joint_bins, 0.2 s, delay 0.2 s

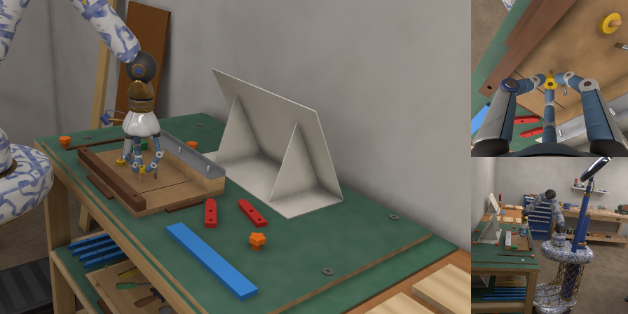R joints -1 21 -29 123 15 39 -53, 397 -153 76, 0 -1 -100, 96 26 -1, 18, tips 0 -16 146, 16 9 146, -15 8 146. Torso joints 531. Base. Camera -131 -1149 593, 59 70 -39, 78 -62 8

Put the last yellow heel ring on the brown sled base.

129 130 129 129 130 125 126 6 128 128 128 128 128 128 128 128 128 128 128 128 128
